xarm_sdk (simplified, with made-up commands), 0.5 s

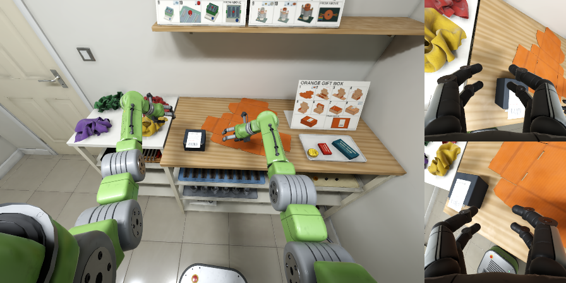R 719 -10 1013, 33 55 -77, 45 -81 -39, 59, tips 18 -38 146, 18 38 146, -18 38 146, -18 -37 146. L 782 341 1062, 60 -23 -77, 15 -91 39, 46, tips 18 31 147, 18 -31 147, -18 -31 147, -18 31 147. Base. Head 7 49. Camera 113 11 1657, 65 8 -75, 12 -99 0
right.set_servo_cartesian([719.3, -9.8, 1013.0, -153.1, -30.8, 14.3])
right.set_gripper_position(400)
right.move_thumb(18.4, -37.7, 146.3)
right.move_index(18.4, 37.7, 146.4)
right.move_middle(-18.4, 37.7, 146.4)
right.move_ring(-18.4, -37.4, 146.5)
left.set_servo_cartesian([781.7, 340.6, 1061.8, 153.1, -30.6, 23.7])
left.set_gripper_position(310)
left.move_thumb(18.4, 31.0, 146.5)
left.move_index(18.4, -30.9, 146.7)
left.move_middle(-18.4, -30.9, 146.7)
left.move_ring(-18.4, 30.9, 146.7)
base.move(0.0, 0.0, 0.0)
head.move(7.0, 48.6)

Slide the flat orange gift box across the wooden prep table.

right.set_servo_cartesian([719.8, -10.2, 1012.7, -153.1, -30.8, 14.3])
right.move_index(18.4, 37.3, 146.5)
right.move_middle(-18.4, 37.3, 146.5)
right.move_ring(-18.4, -37.3, 146.6)
left.set_servo_cartesian([782.4, 340.0, 1061.6, 153.2, -30.6, 23.7])
left.set_gripper_position(314)
left.move_thumb(18.4, 31.3, 146.6)
left.move_index(18.4, -31.2, 146.8)
left.move_middle(-18.4, -31.2, 146.8)
left.move_ring(-18.4, 31.3, 146.8)
base.move(52.3, -43.3, -1.5)
